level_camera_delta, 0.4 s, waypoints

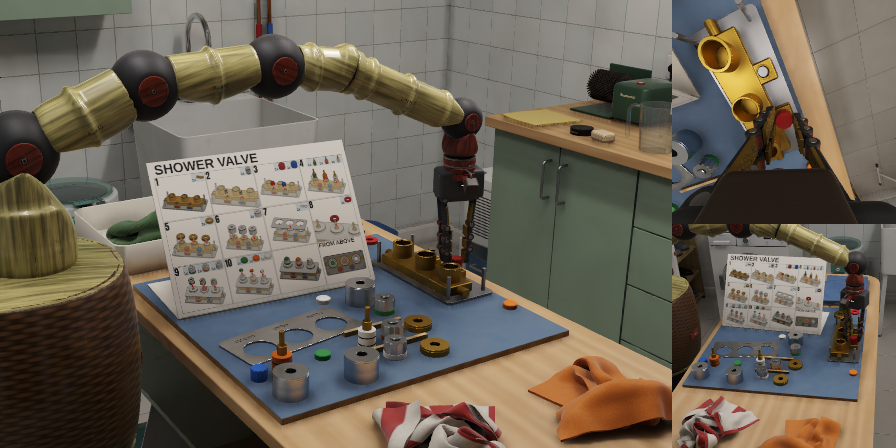R 247 681 1815, 1 100 0, 98 -1 21, 28. Base. Camera 755, 0 32 95, 100 -1 0

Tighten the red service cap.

R498500499500607500490 B500500500
